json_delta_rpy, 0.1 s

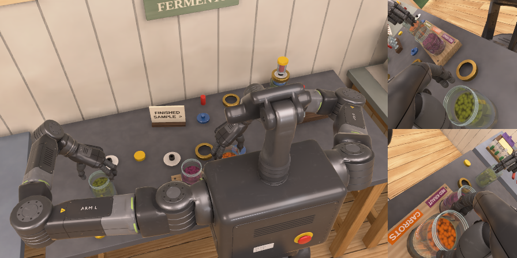R 291 7 153, 0 0 -100, -25 97 0, 59, tips 15 11 124, 24 85 125, 6 84 125, -10 43 56, -22 42 51. L 330 445 136, 0 0 -100, 26 97 0, 80, tips 15 1 125, 24 -94 125, 7 -94 125, -10 -40 66, -21 -39 60. Base. Camera -426 250 1134, 65 -12 -75, -23 -97 -5

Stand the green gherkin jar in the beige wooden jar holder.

{"right": {"position": {"x": 0.0, "y": 0.0, "z": -2.1}, "grip": 0.45}, "left": {"position": {"x": -0.1, "y": 0.0, "z": -2.5}}}
